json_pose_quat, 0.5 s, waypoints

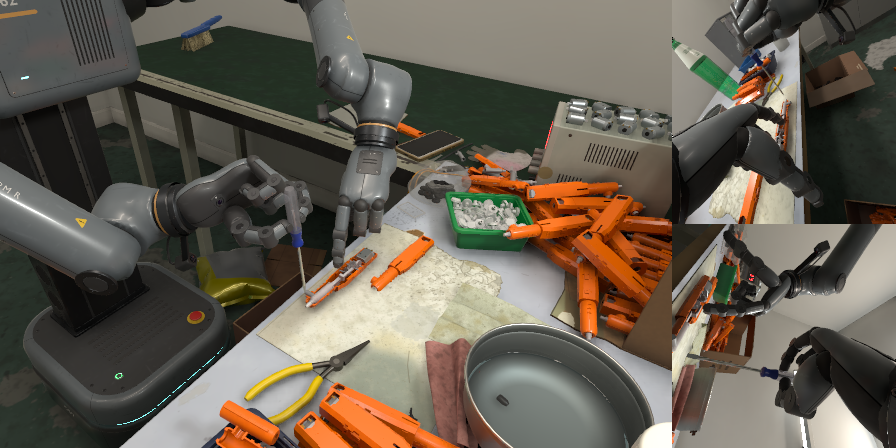R 681 -64 898, 100 -3 -3, 4 89 46, 1, tips 16 33 107, 25 56 109, 6 45 63, -14 43 57. L 664 85 780, 2 -3 -100, -42 91 -4, 73, tips 33 14 121, 30 -110 121, 6 -40 65, -13 -38 59. Camera 956 -388 1192, -46 67 -57, 82 58 2
{"right": {"position": [0.681, -0.064, 0.898], "rotation": [0.679, 0.182, 0.694, 0.154], "gripper": 0.001, "thumb": [0.016, 0.033, 0.107], "index": [0.025, 0.056, 0.109], "middle": [0.006, 0.045, 0.063], "ring": [-0.014, 0.043, 0.057]}, "left": {"position": [0.664, 0.085, 0.780], "rotation": [0.005, -0.213, 0.977, -0.019], "gripper": 0.073, "thumb": [0.033, 0.014, 0.121], "index": [0.030, -0.110, 0.121], "middle": [0.006, -0.040, 0.065], "ring": [-0.013, -0.038, 0.059]}}

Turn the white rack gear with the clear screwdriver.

{"right": {"position": [0.731, -0.088, 0.895], "rotation": [0.528, 0.430, 0.726, 0.102], "gripper": 0.000, "thumb": [0.019, 0.039, 0.105], "index": [0.024, 0.050, 0.105], "ring": [-0.013, 0.043, 0.056]}, "left": {"thumb": [0.033, 0.015, 0.121], "middle": [0.006, -0.040, 0.064]}}
